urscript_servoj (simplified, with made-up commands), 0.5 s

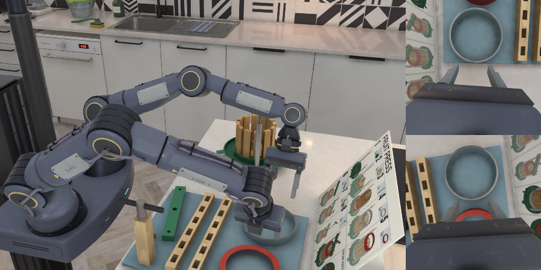R joints -5 53 -4 61 9 62 -83, 632 -111 71, 7 41 -91, 99 -16 0, 68. L joints -5 68 4 34 1 81 -92, 662 66 72, -7 -41 -91, -99 16 0, 68. Torso joints 578. Base. Camera 684 -901 789, -22 84 -49, 97 24 -1
right: servoj([-0.0833, 0.9280, -0.0784, 1.0730, 0.1573, 1.0738, -1.4515])
right: rq_move(97)
left: servoj([-0.0896, 1.1886, 0.0677, 0.6008, 0.0217, 1.4123, -1.6091])
left: rq_move(97)
set_torso([0.578])
set_base([0.000, 0.000, 0.0000])

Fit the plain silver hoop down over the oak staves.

right: servoj([-0.0703, 0.9345, -0.0753, 1.0950, 0.1579, 1.0463, -1.4661])
left: servoj([-0.0858, 1.1821, 0.0705, 0.6550, 0.0224, 1.3583, -1.6153])
set_base([0.000, 0.000, -0.0001])
